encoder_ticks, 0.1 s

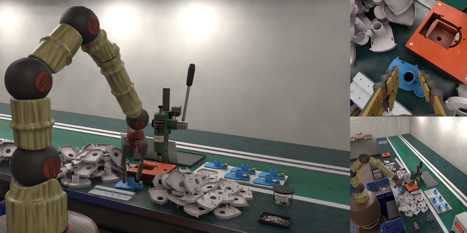R joints 6 -3 44 103 45 26 -86, 559 29 53, 31 27 -91, 66 -75 -1, 44. Torso joints 72. Base. Camera -725 -763 596, 89 42 -20, 43 -90 3
2119,2012,2552,3219,2560,2341,1064,44,72,0,0,2048

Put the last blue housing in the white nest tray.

2119,2014,2563,3211,2576,2340,1048,44,72,0,0,2048
